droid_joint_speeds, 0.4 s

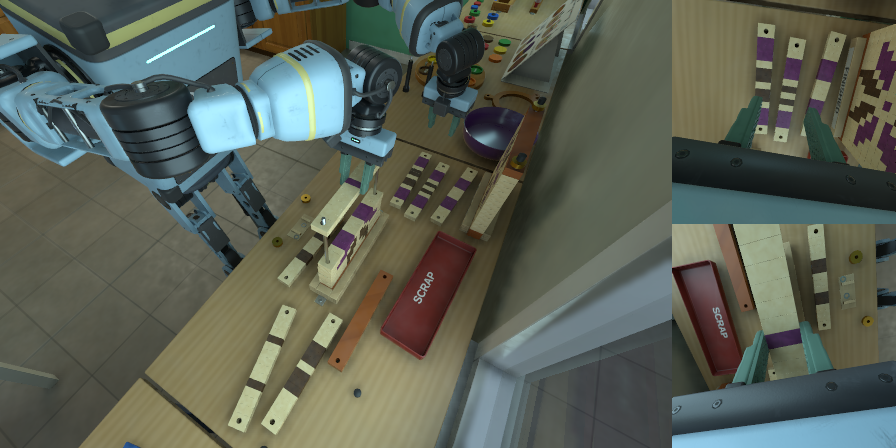R joints 112 1 -99 67 99 -96 -25, 504 -3 279, -1 -20 -98, -100 1 1, 35. L joints 114 35 -115 69 95 -82 -65, 581 336 223, 2 20 -98, 99 -12 -1, 48. Torso joints 500. Base. Camera 700 -384 733, -31 49 -81, 86 51 -2

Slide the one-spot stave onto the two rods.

[0.01, 0.00, 0.03, 0.01, 0.00, -0.01, -0.04, 0.77, -0.01, 0.00, 0.00, 0.00, 0.00, 0.00, 0.00, 0.56, 0.001, 0.000, 0.000, 0.000]
